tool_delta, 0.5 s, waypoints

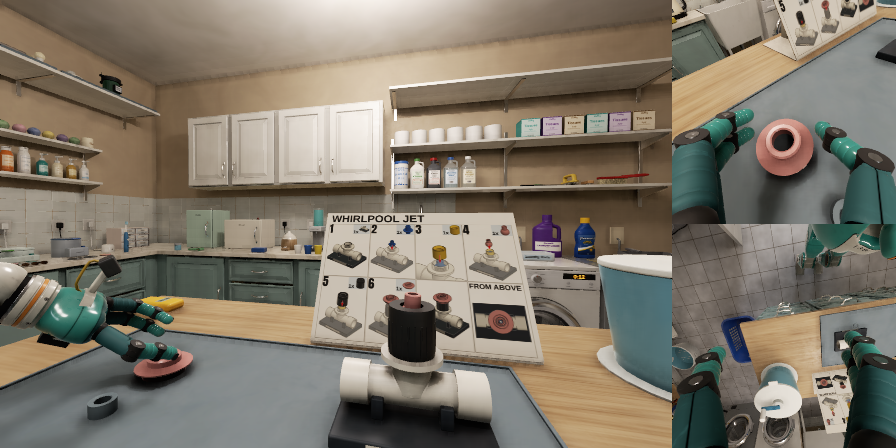R 355 -239 7, 0 100 1, -94 0 34, 126, tips 0 -75 146, 12 74 147, -12 74 147. L -268 184 444, 62 51 60, 60 19 -78, 67, tips 0 43 145, 12 -41 146, -12 -41 147. Base. Head 20 1. Camera 254, 0 2 100, 100 0 0

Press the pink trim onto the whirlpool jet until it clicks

R500500500500501500500 L495497506500500500498t500497500i500502500m500502500 B500500500 E499500
